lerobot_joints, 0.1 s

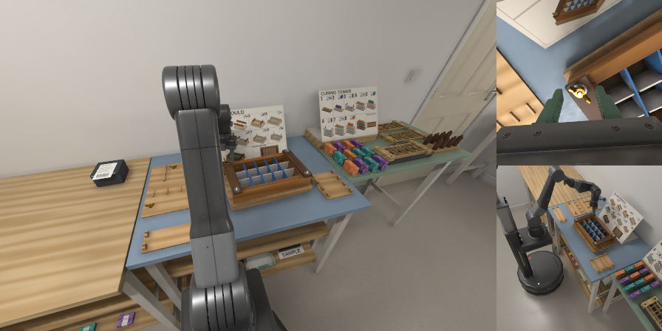R joints 4 40 71 0 68 20, 614 -102 975, 0 0 -100, -41 -91 0, 50. Torso joints 437. Base. Camera -85 -23 1490, 76 -20 -62, -26 -97 0
{"j1.pos": 3.8, "j2.pos": 40.3, "j3.pos": 71.2, "j4.pos": 0.0, "j5.pos": 68.2, "j6.pos": 20.4, "grip.pos": 45, "t1.pos": 436.9, "forward.pos": 0.0, "left.pos": 0.0, "turn_left.pos": 0.0}

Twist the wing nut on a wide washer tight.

{"j1.pos": 3.8, "j2.pos": 40.3, "j3.pos": 71.1, "j4.pos": 0.0, "j5.pos": 68.3, "j6.pos": 20.4, "grip.pos": 23, "t1.pos": 436.9, "forward.pos": 0.0, "left.pos": 0.2, "turn_left.pos": 0.0}
